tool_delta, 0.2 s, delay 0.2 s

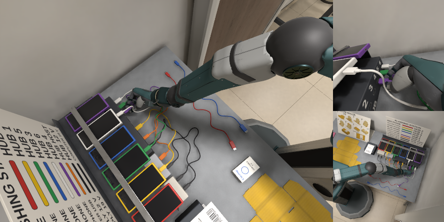R -191 680 237, -67 59 -45, -48 12 87, 2, tips 10 35 124, 16 59 127, 7 45 62. Base. Camera 719, -5 95 31, 100 5 0

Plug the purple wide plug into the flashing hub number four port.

R504497505501500500498t507519494i504476490m500500500 B500500500
